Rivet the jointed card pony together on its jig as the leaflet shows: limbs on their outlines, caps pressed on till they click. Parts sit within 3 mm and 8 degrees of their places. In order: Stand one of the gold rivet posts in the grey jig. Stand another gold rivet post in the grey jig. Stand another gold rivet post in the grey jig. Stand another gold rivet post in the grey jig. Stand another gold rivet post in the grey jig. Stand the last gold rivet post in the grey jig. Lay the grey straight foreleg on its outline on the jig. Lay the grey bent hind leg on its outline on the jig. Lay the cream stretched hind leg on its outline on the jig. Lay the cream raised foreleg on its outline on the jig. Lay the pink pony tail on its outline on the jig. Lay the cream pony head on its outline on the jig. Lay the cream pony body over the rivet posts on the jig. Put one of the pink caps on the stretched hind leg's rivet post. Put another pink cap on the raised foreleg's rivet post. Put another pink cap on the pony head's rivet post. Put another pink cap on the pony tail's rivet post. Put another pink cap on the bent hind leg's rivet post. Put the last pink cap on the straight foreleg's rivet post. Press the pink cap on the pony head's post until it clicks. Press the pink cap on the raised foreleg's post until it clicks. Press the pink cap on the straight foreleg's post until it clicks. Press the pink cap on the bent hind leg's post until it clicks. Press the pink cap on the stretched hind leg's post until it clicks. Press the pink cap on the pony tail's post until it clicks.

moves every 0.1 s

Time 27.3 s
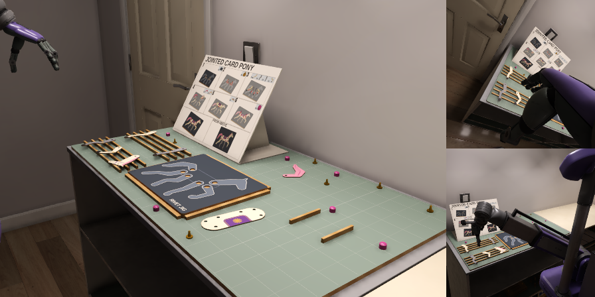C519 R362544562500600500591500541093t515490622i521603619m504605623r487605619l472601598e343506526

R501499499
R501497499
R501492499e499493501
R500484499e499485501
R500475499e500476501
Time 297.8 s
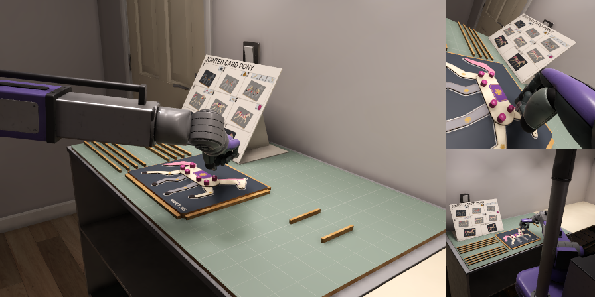C519 R496597494499594534526468591000t521545580i518550619m506536588r491531578l480532571e468556451

R499510500
R499512500
R499510500
R499510500
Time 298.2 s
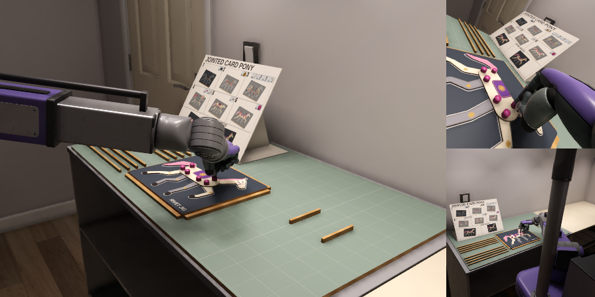C519 R496601495499594534526467591000t521545580i518550619m506536588r491531578l480532571e468560451

R499509500
R499509500
hold
R500508500
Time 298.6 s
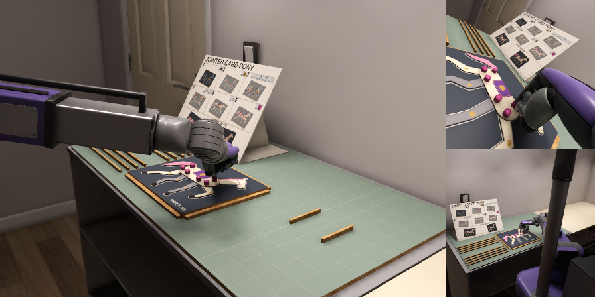C519 R496602495499594535526467591000t521545580i518551620m506536588r491531578l480532571e468561451

Ri500498499
Ri500497499
R500505501
R500499501i500498499
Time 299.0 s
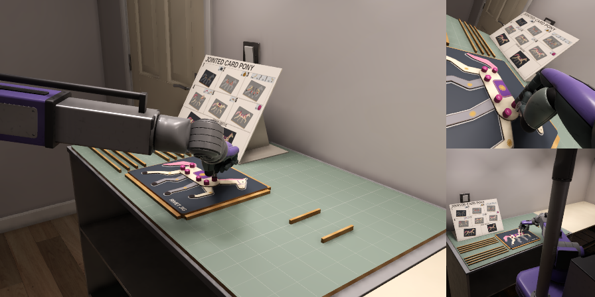C519 R496602495499594534526467591000t521545580i517551620m506536588r491531578l480532571e468561451

R500494501i500496499
R500490500
R495490493
R486495481i500501500
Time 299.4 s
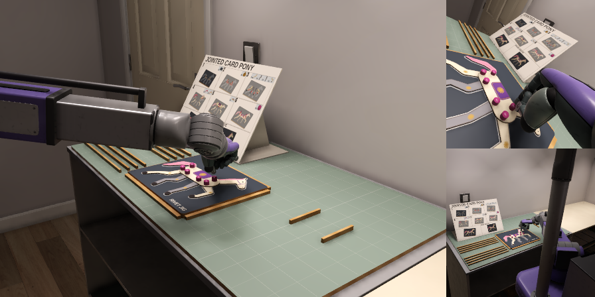C519 R495599493499594534526468591000t521545580i518549619m506536588r491531578l480532571e468558451

R482500477
R487503484
R495505495
R500507499
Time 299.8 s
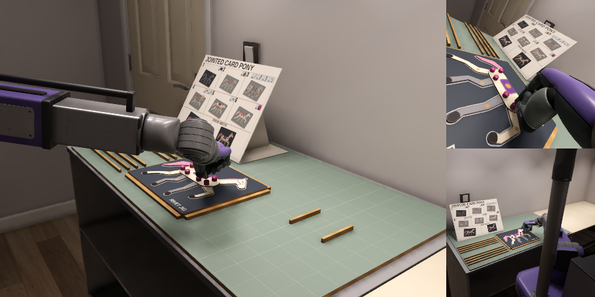C519 R491600488499594534526468591000t521545580i518549619m506536588r491531578l480532571e463559446

R500509500
R500509499
R500509500
R500509500
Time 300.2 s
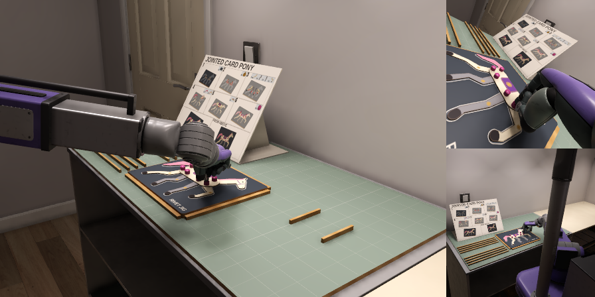C519 R491602488499594534526467591000t521545580i518551620m506536588r491531578l480532571e464560446

hold
hold
hold
R500502500i500497499
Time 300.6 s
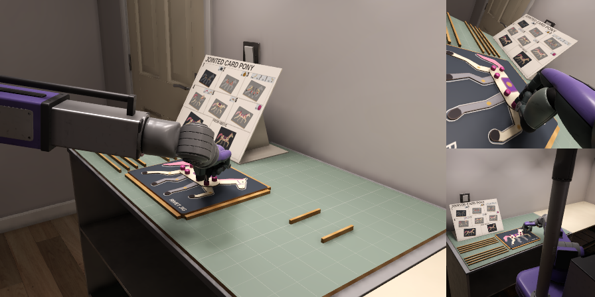C519 R491602488499594535526467591000t521545580i518551620m506536588r491531578l480532571e464561446

R500496500
R500492500
R498490502i500498499
R490492511i500499500
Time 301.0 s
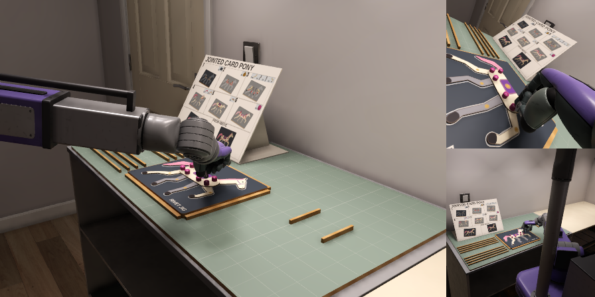C519 R491599489499594534526468591000t521545580i518548619m506536588r491531578l480532571e463558446

R481497521i500501500
R483501519
R491504509
R498506501
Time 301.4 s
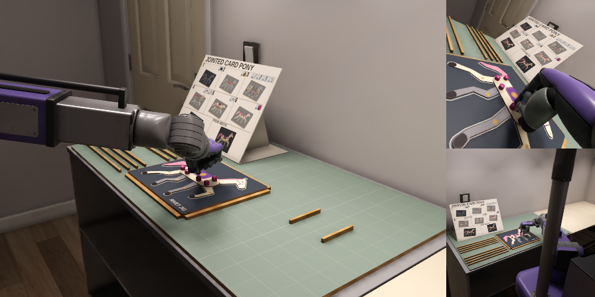C519 R486600494499594534526468591000t521545580i518550619m506536588r491531578l480532571e458558451

R500508500
R500509500
R500509499
R499509499
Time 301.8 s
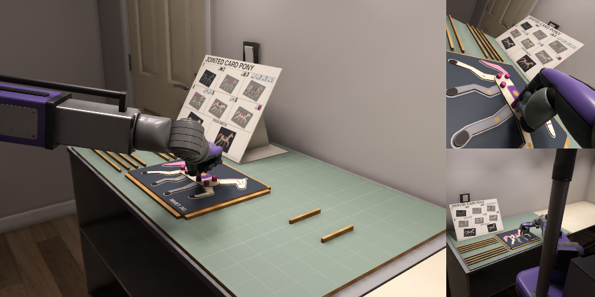C519 R486602494499594534526467591000t521545580i518551620m506536588r491531578l480532571e458560451

hold
hold
hold
R500502501i500498499
R500496501
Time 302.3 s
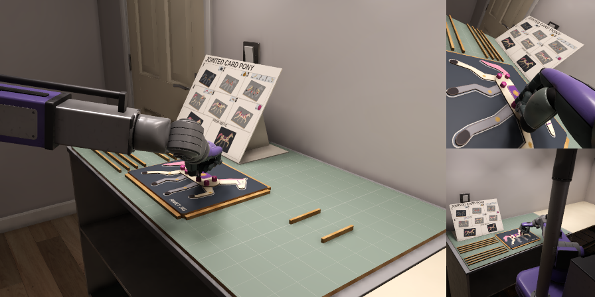C519 R486601494499594534526467591000t521545580i518551619m506536588r491531578l480532571e458560451

R500492501i500497499
R499490502i500501500
R492492510i500499500
R485496520i500501500
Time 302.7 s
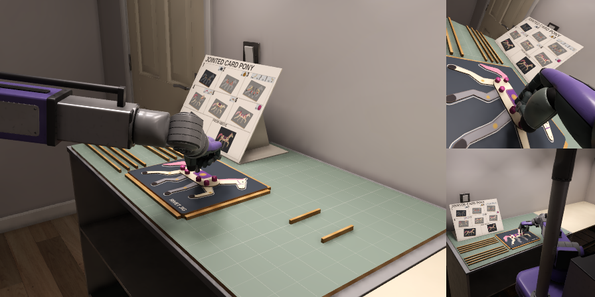C519 R485599497499594534526468591000t521545580i518549619m506536588r491531578l480532571e458558452

R479499528i500499500
R478500529i500501500
R485502520i500499500
R493504509i500501500
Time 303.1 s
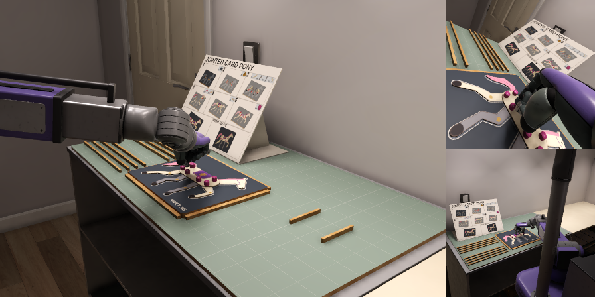C519 R478599506499594534526468591000t521545580i518549619m506536588r491531578l480532571e450558461

R499506501i500499500
R500508499i500501500
R499510499i500499500
R499510499i500501500
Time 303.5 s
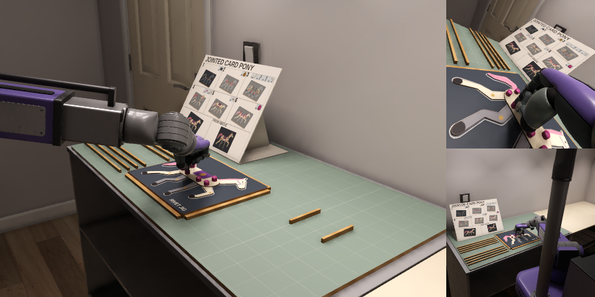C519 R478601506499594534526467591000t521545580i518551620m506536588r491531578l480532571e450560461

Ri500501500
Ri500498500
R500508500
hold
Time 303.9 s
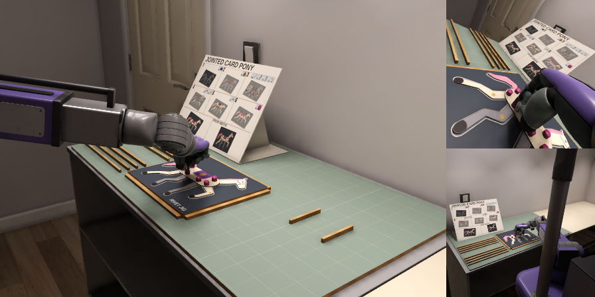C519 R478602506499594535526467591000t521545580i517551620m506536588r491531578l480532571e450560460

hold
R500502501i501497499
R500496501i501496499
R500492501
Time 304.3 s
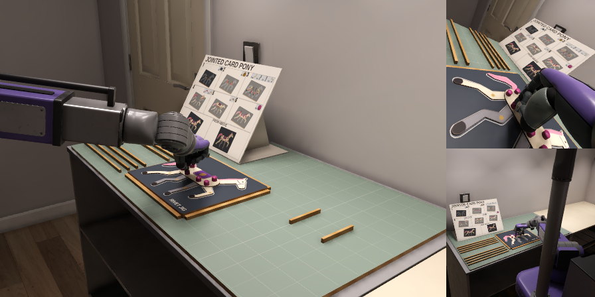C519 R478601506499594534526468591000t521545580i518549619m506536588r491531578l480532571e450560461

R499490502i500498499
R493493512i499500500
R487497523
R487501521i500502501
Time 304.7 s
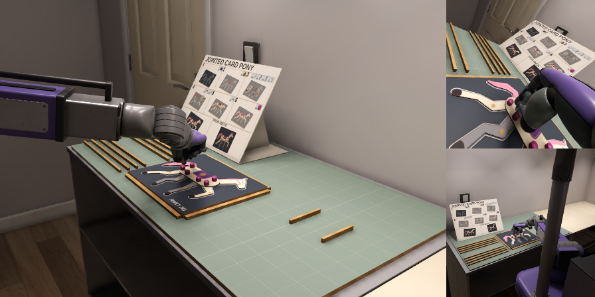C519 R475599511498594534526468591000t521545580i518549619m506536588r491531578l480532571e448557464

R493503511500500500500
R498506502
R500508499
R500510499
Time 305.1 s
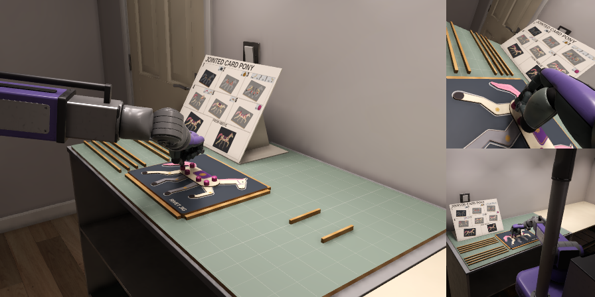C519 R474601513498594534526468591000t521545580i518550619m506536588r491531578l480532571e447559467

R500510499
hold
Ri500498499
hold
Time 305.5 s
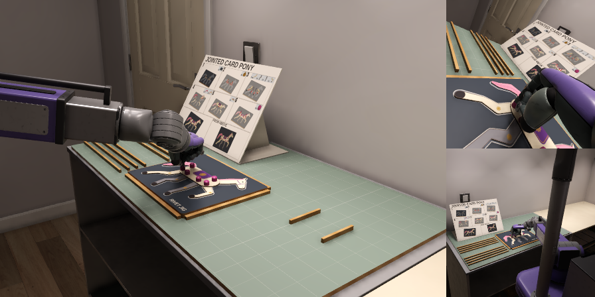C519 R474602513499594534526467591000t521545580i518552620m506536588r491531578l480532571e447560466

Ri500497499
hold
R501504500
R501499500i500496499
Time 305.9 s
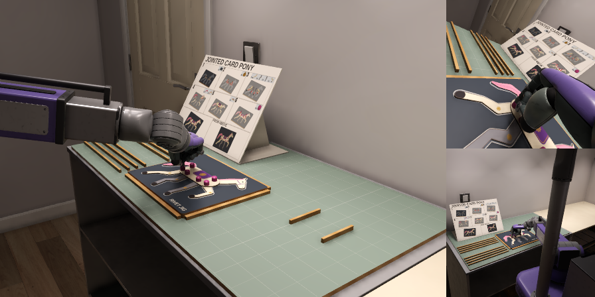C519 R474602513499594534526467591000t521545580i517552620m506536588r491531578l480532571e447560466

R501494500
R500490500i500496499
R506491504i500497499
R517495512i500501500
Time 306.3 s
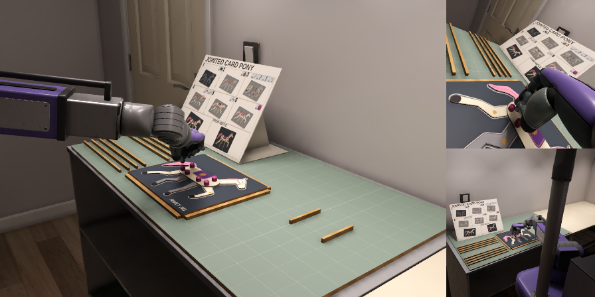C519 R475599514498594534526468591000t521545580i518548619m506536588r491531578l480532571e447558467

R521500515
R515502510
R505505503
R500507499
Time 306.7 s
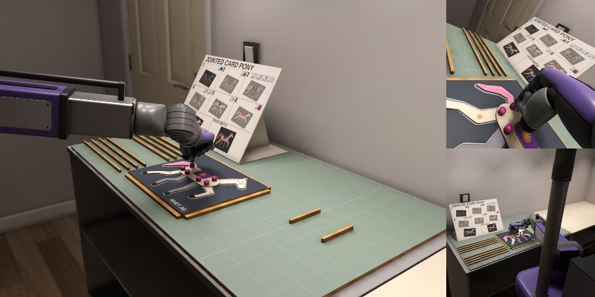C519 R480600517498594534526468591000t521545580i518550619m506536588r491531578l480532571e453558470

R499509499
R499509499
R499509499
hold
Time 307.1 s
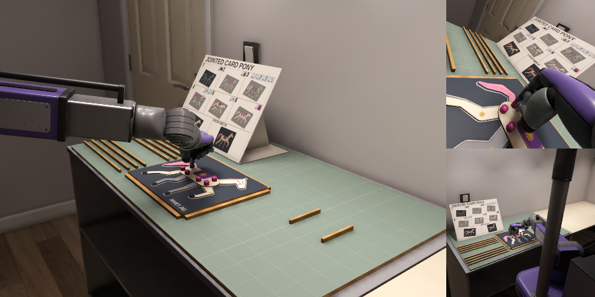C519 R480602517499594534526467591000t521545580i518551620m506536588r491531578l480532571e453560470

R500508500
Ri500498499
Ri500497499
R500507500
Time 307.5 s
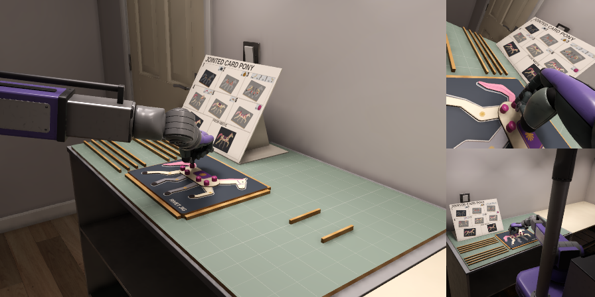C519 R480602517499594535526467591000t521545580i517551620m506536588r491531578l480532571e453560470

R500502500
R500496500
R500492501i501497499
R499488500
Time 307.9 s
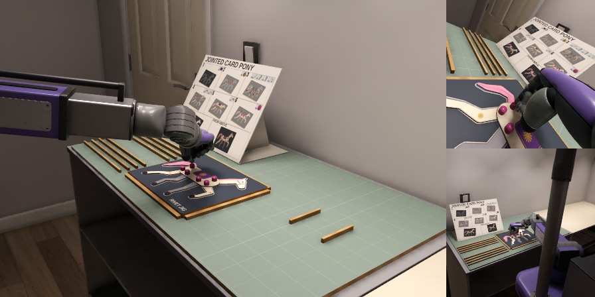C519 R480600517498594534526468591000t521545580i518548619m506536588r491531578l480532571e453559470

R497480499499500500500
R496470498498500500500i499501500
R494458498496500500500
R492449497494500500500
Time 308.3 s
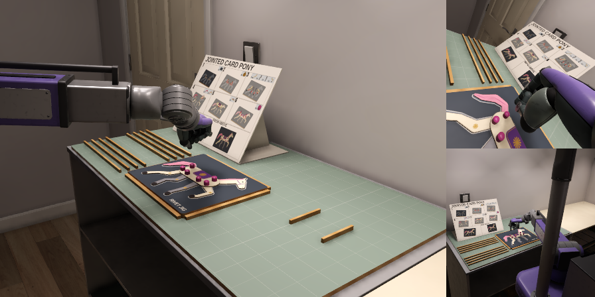C519 R479588517498595530526471592000t521545580i518549619m506536588r491531578l480532571e452550471

R489443496492500500500i500499500
R486443495490500500500
R480457493486501500500i500500501
R475475491483501499500
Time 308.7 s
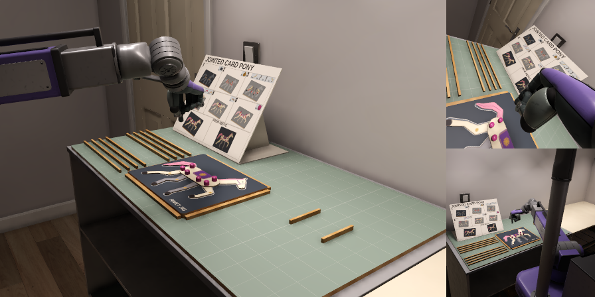C519 R473570514499599515527485595000t521545580i518549619m506536588r491531578l480532571e446529473

R475490492484501499500i500501500
R480497493487500500500
R489499496492500500500
hold
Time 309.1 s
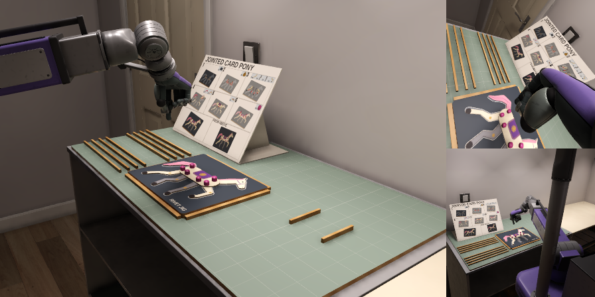C519 R467569511500600500527499596000t521545580i518550619m506536588r491531578l480532571e439523477

R499499499499500500500
hold
hold
Rt500500502i500503501
Rt499498513i499516503m500506510r500501506l500500501
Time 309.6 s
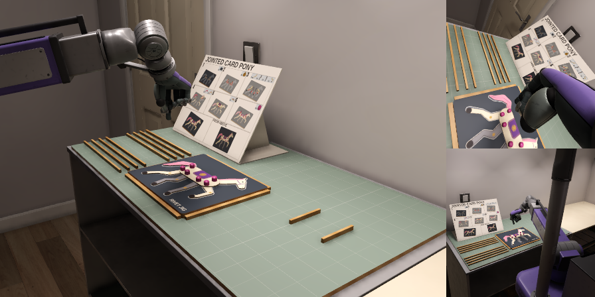C519 R466569511500600500527500596000t521545581i518552620m506536588r491531578l480532571e438523478

Rt496480535i500529504m499522526r498512526l498505514
Rt494458538i502544499m498552533r497536541l494525531
Rt495448525i504533497m499558523r496563533l491551530
Rt498467508i504523495m500543508r498560514l493556514
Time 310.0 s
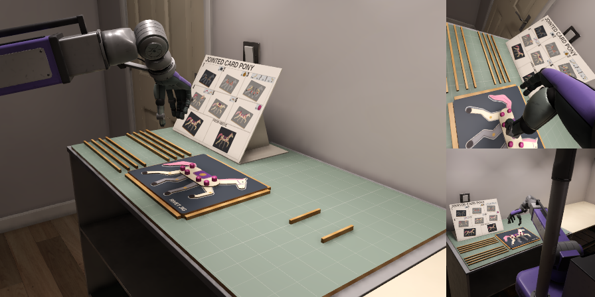C519 R466569511500600500527500596079t515500622i520597621m504592624r487580623l473569605e438523478

Rt499482500m500521500r500534501l497542497
Rr500515497l501518495
Ri500501500l501508497
Rt500499500m500501500l501504498
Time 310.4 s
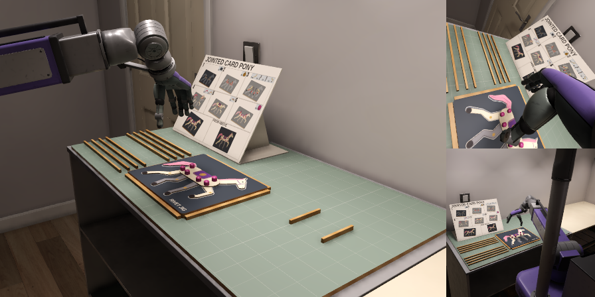C519 R466569511500600500527500596093t515490622i521604619m504605623r487605620l472599600e438523478

Rr500501499l500503498
hold
hold
hold
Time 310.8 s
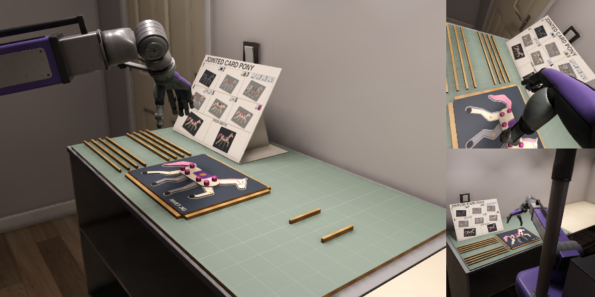C519 R466569511500600500527500596093t515490622i521604619m504605623r487605620l472601599e438523478

hold
hold
hold
hold
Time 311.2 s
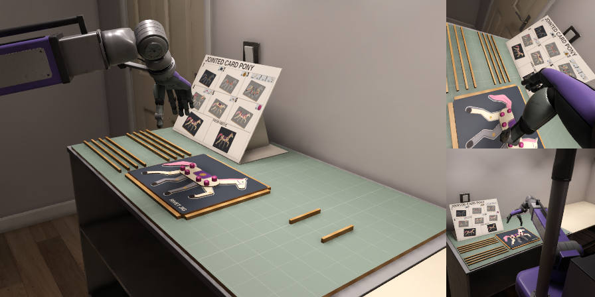C519 R466569511500600500527500596093t515490622i521604619m504605623r487605620l472601599e438523478

done
